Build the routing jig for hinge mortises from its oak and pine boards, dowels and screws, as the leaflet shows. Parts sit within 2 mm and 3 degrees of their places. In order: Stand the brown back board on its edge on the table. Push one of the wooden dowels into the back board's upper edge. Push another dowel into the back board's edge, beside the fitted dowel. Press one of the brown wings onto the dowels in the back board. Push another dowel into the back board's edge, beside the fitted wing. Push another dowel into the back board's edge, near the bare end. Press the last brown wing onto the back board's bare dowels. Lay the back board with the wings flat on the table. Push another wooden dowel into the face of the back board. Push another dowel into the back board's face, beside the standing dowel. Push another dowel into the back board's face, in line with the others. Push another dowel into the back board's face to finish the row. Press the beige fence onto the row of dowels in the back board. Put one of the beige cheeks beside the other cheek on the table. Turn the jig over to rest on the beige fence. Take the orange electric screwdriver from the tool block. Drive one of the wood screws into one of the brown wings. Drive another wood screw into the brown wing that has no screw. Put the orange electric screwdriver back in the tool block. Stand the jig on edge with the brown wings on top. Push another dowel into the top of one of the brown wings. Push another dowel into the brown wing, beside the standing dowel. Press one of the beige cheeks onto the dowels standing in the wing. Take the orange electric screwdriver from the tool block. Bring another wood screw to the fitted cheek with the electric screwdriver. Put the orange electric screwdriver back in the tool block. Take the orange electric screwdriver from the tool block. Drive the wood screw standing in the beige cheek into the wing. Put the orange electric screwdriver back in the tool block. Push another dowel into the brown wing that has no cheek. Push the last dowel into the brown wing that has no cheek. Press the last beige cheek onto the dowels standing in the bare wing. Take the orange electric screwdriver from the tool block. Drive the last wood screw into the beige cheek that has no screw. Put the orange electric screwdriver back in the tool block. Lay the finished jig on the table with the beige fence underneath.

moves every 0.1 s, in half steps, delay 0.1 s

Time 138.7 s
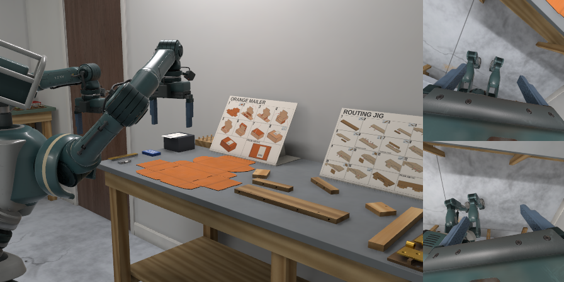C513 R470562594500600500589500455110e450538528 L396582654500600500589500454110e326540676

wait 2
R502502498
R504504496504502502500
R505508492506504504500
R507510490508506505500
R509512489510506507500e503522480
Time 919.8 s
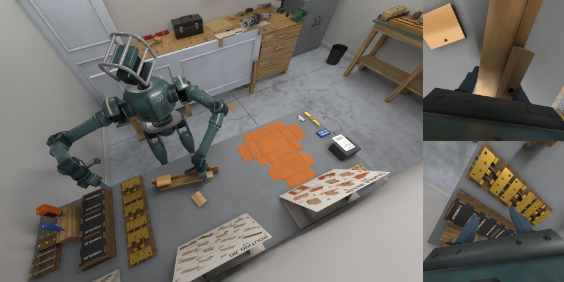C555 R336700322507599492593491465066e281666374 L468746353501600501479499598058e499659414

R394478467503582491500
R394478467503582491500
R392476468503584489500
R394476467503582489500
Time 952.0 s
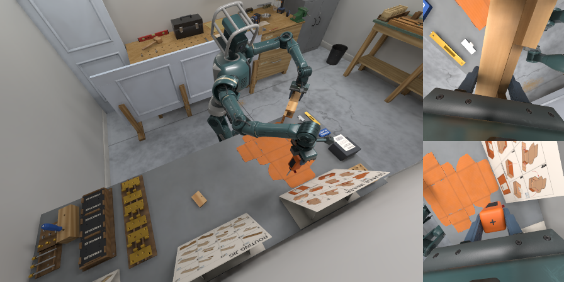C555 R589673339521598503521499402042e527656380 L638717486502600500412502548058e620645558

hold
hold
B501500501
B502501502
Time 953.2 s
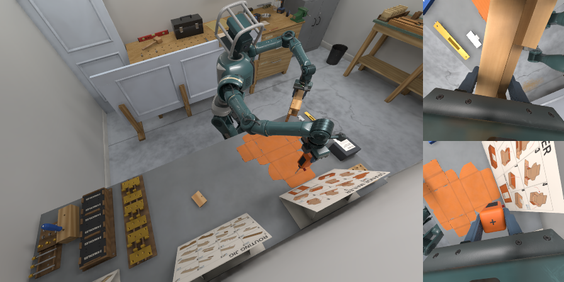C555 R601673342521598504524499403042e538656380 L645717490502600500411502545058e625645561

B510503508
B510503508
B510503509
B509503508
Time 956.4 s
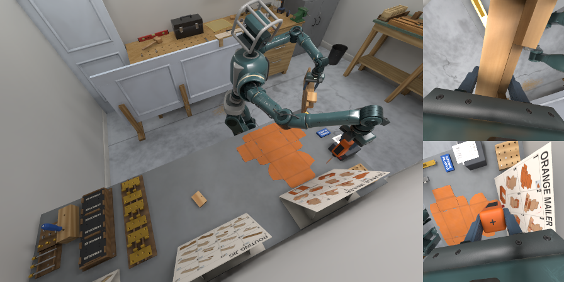C555 R647673356520598507537499407042e579656386 L671717509502600500406502533058e641645576

B503501503
B505502504
B507502505
B508502506
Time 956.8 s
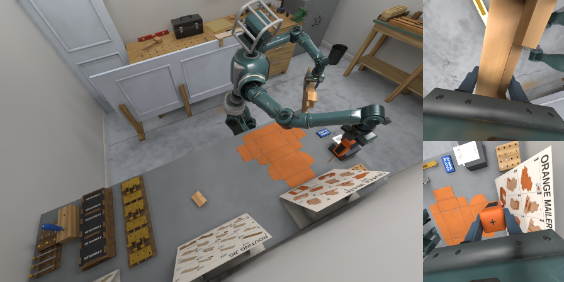C555 R648673356520598507537499407042e581656386 L672717510502600500405502532058e642645577

B509503507
B509503508
B509503508
B510503508
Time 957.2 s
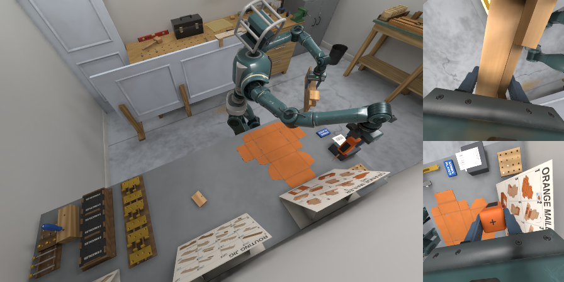C555 R655673359520598507539499408042e588656387 L676717512502600500405502530058e645645580

B510503508
B510503508
B509503508
B509503507
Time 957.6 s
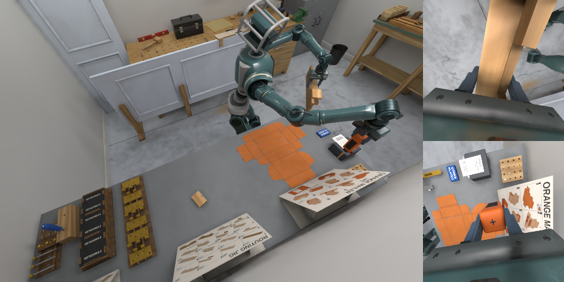C555 R664673363520598508542499409042e595656389 L681717517502600500404502528058e647645583

B508502507
B506502506
B505501504
B503501503
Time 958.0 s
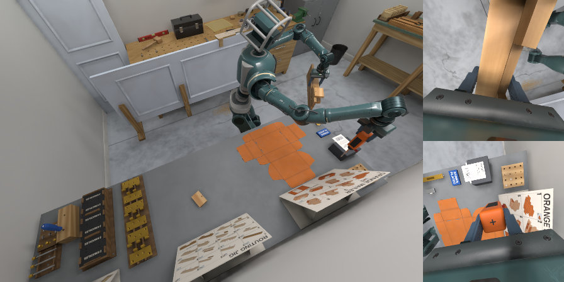C555 R671673366520598508544499410042e601656391 L684717520502600501403502526058e649645585

B502501502
hold
B501500500
B502500502
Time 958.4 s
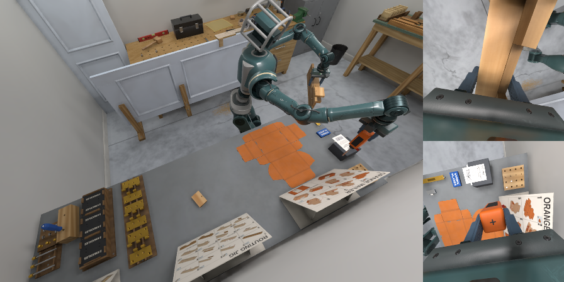C555 R672673367520598508544499410042e603656391 L685717521502600501403502525058e650645586

B504501503
B506502505
B507502505
B508503507
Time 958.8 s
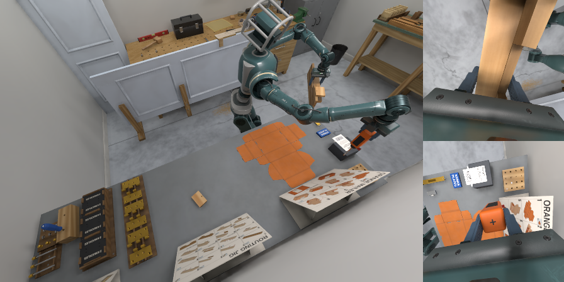C555 R675673368520598509545499411042e605656392 L686717522502600501403502524058e651645587

B509503507
B509503508
B510503508
B510503508
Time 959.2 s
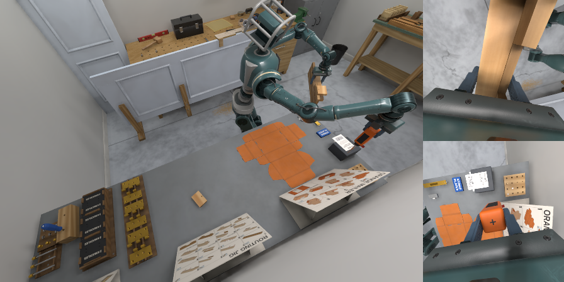C555 R682673371520598509547499412042e612656394 L690717526502600501403502522058e653645590

B510503508
B510503508
B510503508
B509503508
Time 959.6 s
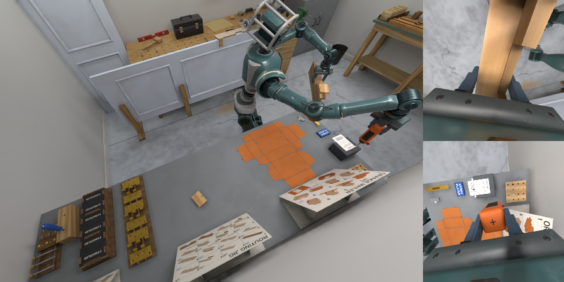C555 R689673374519598509548499413042e619656396 L694717530502600501402502520058e656645593

B508502507
B507502506
B506502505
B505502504
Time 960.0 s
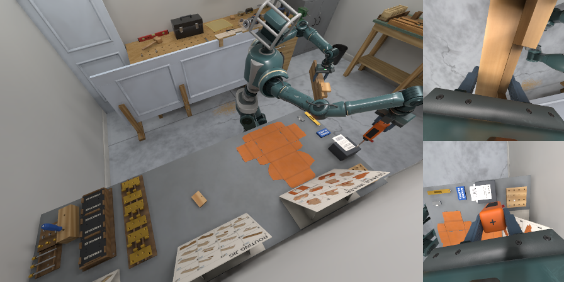C555 R696673379519598510551499414042e625656398 L697717534502600501402502518058e658645596

B504501503
hold
B501500501
B501501502
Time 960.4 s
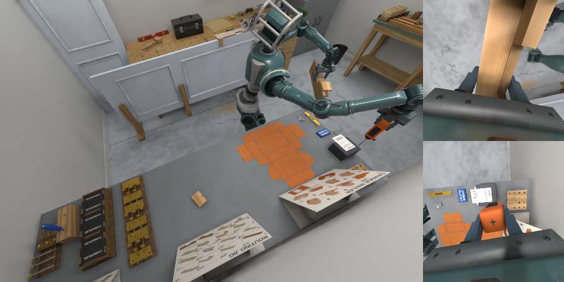C555 R699673380519598510551499414042e628656399 L699717535502600501401502517058e659645597

B504501504
B506502505
B508502506
B509503507
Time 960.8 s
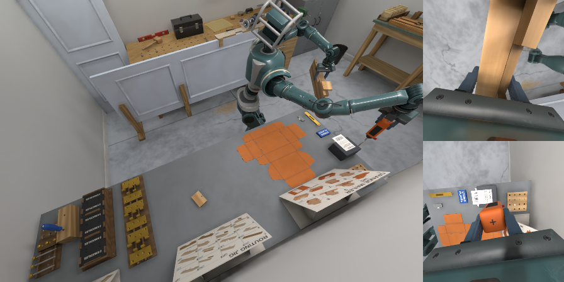C555 R702672382519598510552499415042e630656400 L700717537502600501401502516058e659645598

B509503508
B509503508
B508502507
B506502505
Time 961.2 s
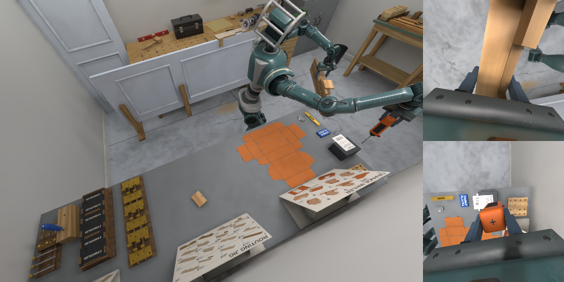C555 R708673385519598511554499416042e637656402 L703717541502600501401502514058e661645601

B504501503
hold
hold
hold
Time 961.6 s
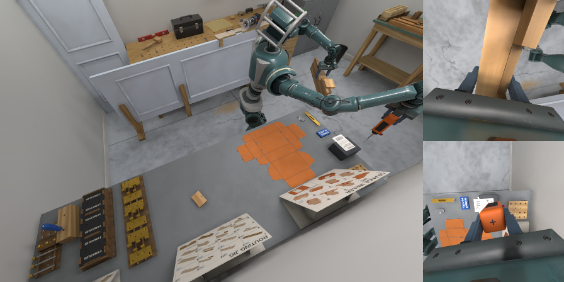C555 R712673388519598511555499416042e640656404 L705717543502600501401502513058e662645603

L498498501500500500500
R496500495500502500500
R487506477500506500500
R474514454500512500500
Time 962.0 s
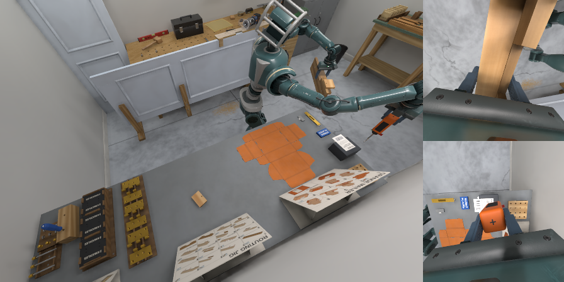C555 R712673388519598511555499416042e640656403 L705718543502600501401502513058e662645603

R463520434500516500500
R458524423500520500500
R456526417500522500500 L500496500
R456528415501522502500
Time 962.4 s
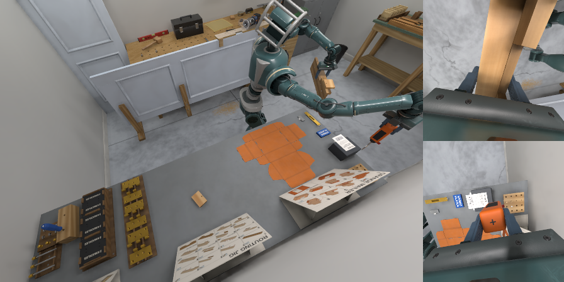C555 R706676377519598509547499412042e635657400 L705718543502600501401502513058e662645603

R456530417501522502500
R461536424500522500500
R468546443499520498500
R478554463500516500500
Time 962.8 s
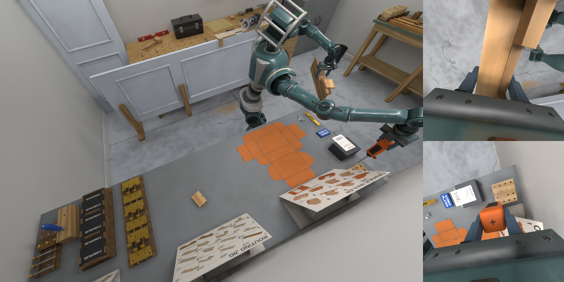C555 R697684357520598506530500405042e632658399 L705718543502600501401502513058e663645603

R489552483500512500500
R496540495
R498520501500502500500
hold
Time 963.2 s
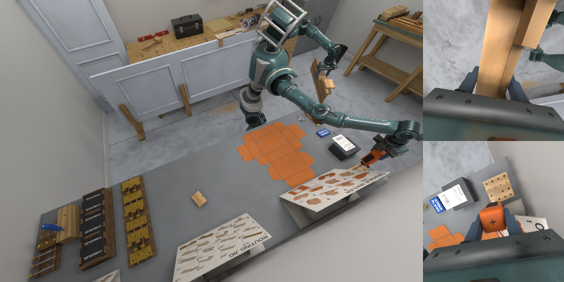C555 R694695352521598504521500402042e627663396 L705718543502600501401502513058e663645603

hold
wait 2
R501496502
R503496503
hold
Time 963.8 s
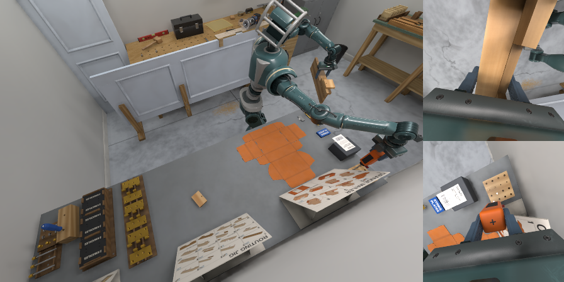C555 R694696352521598504521500402042e627663396 L705718543502600501401502513058e663645603

hold
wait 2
R500496500
R509486503
R519482507
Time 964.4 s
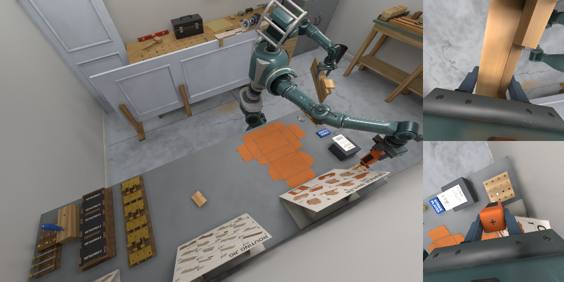C555 R695696352521598504521500402042e628663396 L705718543502600501401502513058e663645603

R517496507498502501500
R507514504
R498514501500500500500
hold
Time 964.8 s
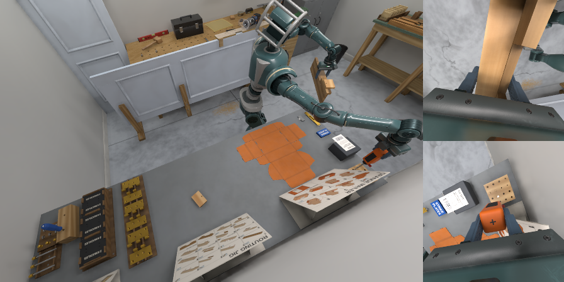C555 R698696354520598503520499402042e631662398 L705718543502600501401502513058e663645603

R498496501
hold
hold
hold
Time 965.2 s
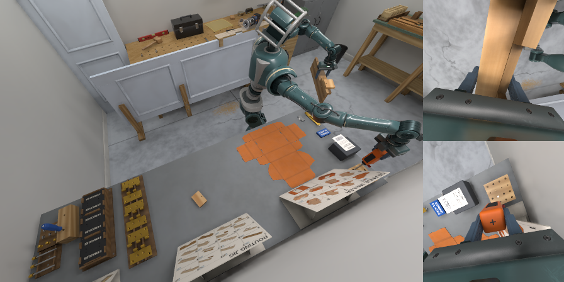C555 R698697353520598504521500402042e631662398 L705718543502600501401502513058e663645603

hold
R498498501
R498500501
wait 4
R498486499
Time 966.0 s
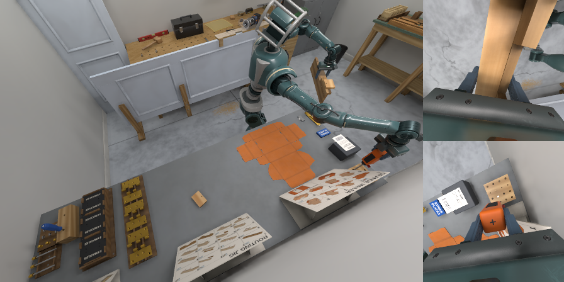C555 R698697354520598504521500402042e630663398 L705718543502600501401502513058e663645603

R498480499
R500492500
R500508500498500501500
R500510500
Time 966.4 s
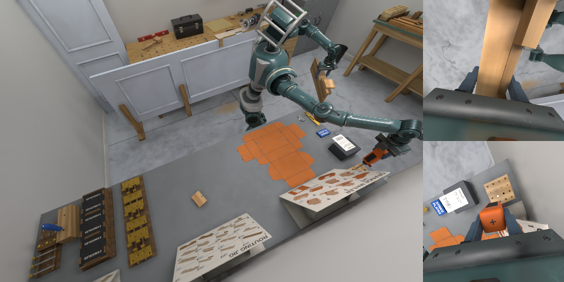C555 R697695353520598504521500402042e631662398 L705718543502600501401502513058e663645603

R498502501
hold
hold
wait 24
R493506506
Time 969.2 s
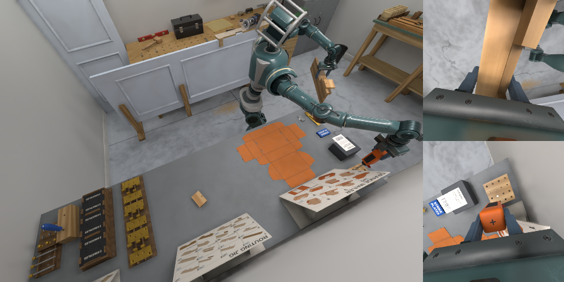C555 R698697353520598503520499402042e631662398 L705718543502600501401502513058e663645603

R489512512
R490514509
R495510506
R499510502
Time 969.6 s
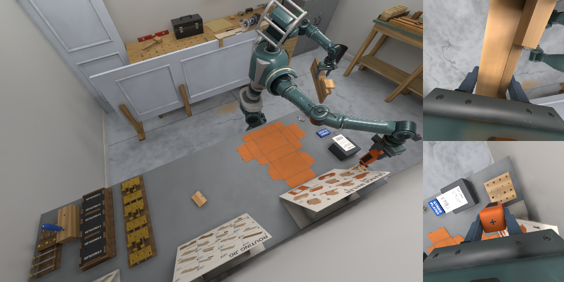C555 R696699355520598503520499402042e626665396 L705718543502600501401502513058e663645603

R498510501
R498510499
R498508499
R499510498
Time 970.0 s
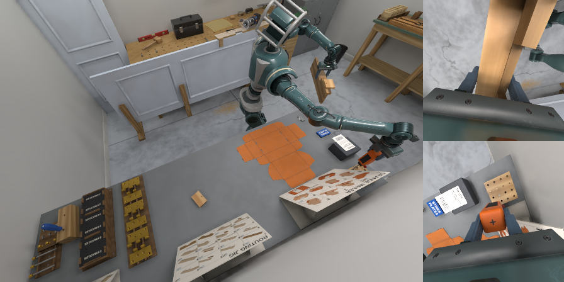C555 R696701355520598503520499402042e625665395 L705718543502600501401502513058e663645603

R502510499
R502510499
hold
hold
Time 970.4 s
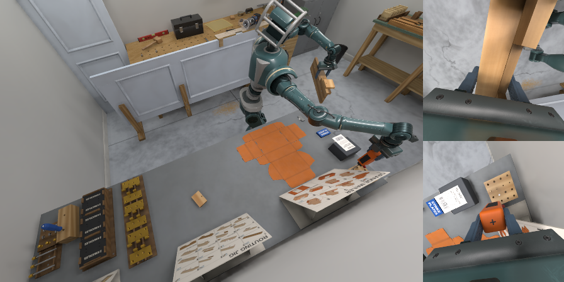C555 R696702355520598503520499402042e625666395 L705718543502600501401502513058e663645603

hold
R499486498
R499462498
R500442500
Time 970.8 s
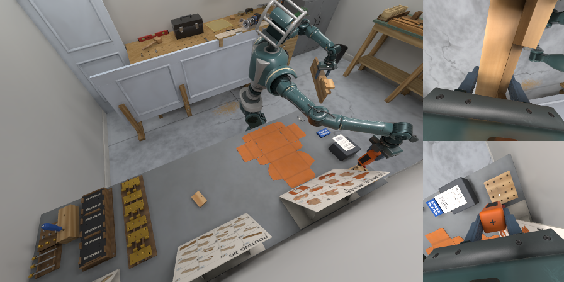C555 R696701355520598503520499402042e626665395 L705718543502600501401502513058e663645603

R499442502
R501464502
R500486500
hold
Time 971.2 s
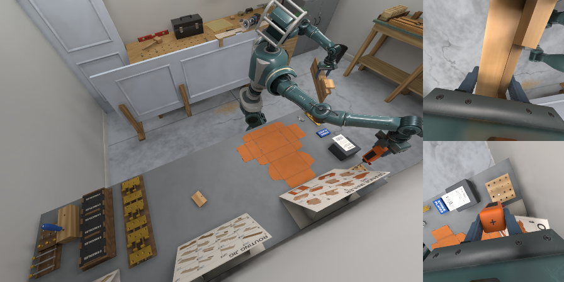C555 R696692355520598503521499402042e629662397 L705718543502600501401502513058e663645603

hold
hold
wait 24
R499474502500498500500
R502450506500494500500
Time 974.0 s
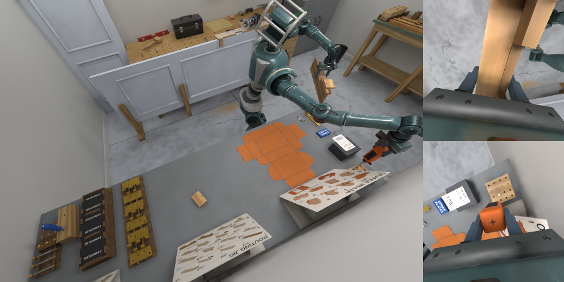C555 R696692355520598503520499402042e629662397 L705718543502600501401502513058e663645603

R511434524500490500500
R522434546500488500500
R534448565500486500500
R542466577500484500500
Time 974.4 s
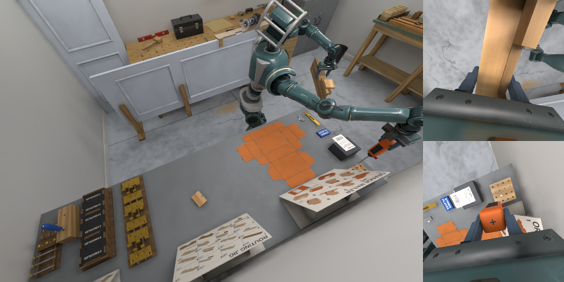C555 R699680360520598505527500404042e634656400 L705718543502600501401502513058e663645603

R546476584500482500500
R544476585500484500500
R540476578500486500500
R535480569502488499500
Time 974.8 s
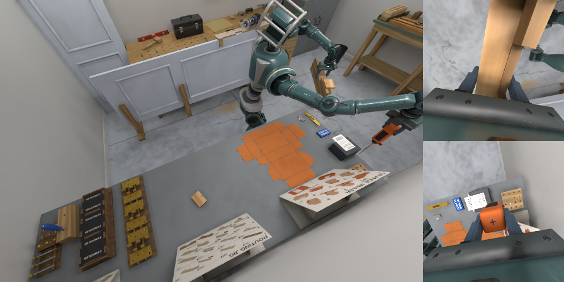C555 R708674376519598507538499407042e638656403 L705718543502600501401502513058e663645603

R528484552502490499500
R520488540500492500500
R511492522
R503494510499498498500
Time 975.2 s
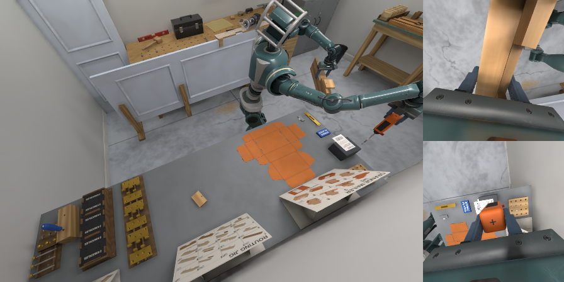C555 R714671388518598509545500410042e643655406 L705718543502600501401502513058e663645603

hold
R498498499
R498498499
hold
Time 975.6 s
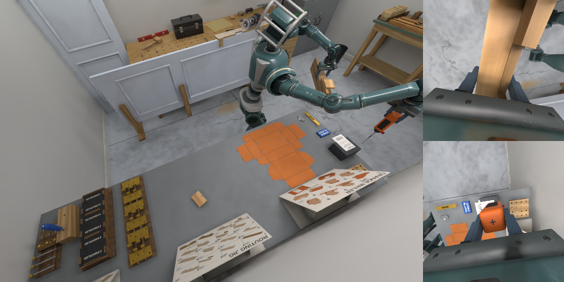C555 R715671389519598509545499411042e643655406 L705718543502600501401502513058e663645603

hold
R498498499
hold
hold
R498496501
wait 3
B498500499
B496499497
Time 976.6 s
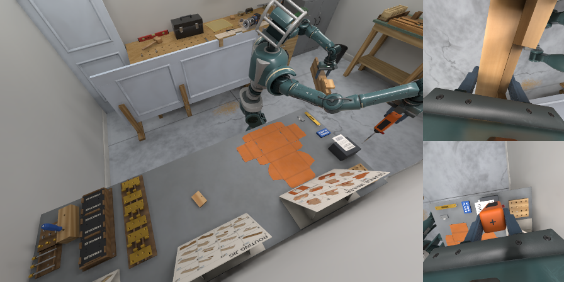C555 R714671389518598509545499411042e643655406 L705718543502600501401502513058e663645603

B494499495
B493499494
B492499494
B491499494
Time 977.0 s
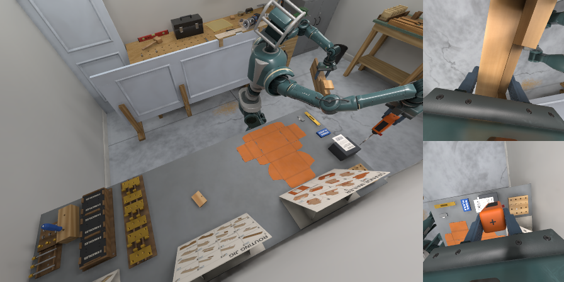C555 R710671387519598508544499410042e639655405 L703718540502600501401502515058e661645601

B491499493
B490499492
B490498492
B489498492
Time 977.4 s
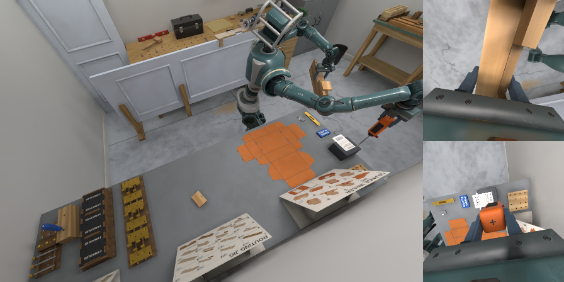C555 R704671384519598508542499409042e633655403 L700718538502600501401502516058e659645599

B490498492
B490499493
B491499494
B492499494
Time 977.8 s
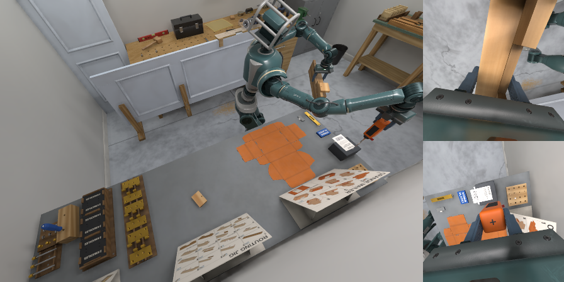C555 R696671380519598508540499408042e626655401 L695718534502600501402502519058e656645596

B494499495
B495499496
B497500497
B498500498
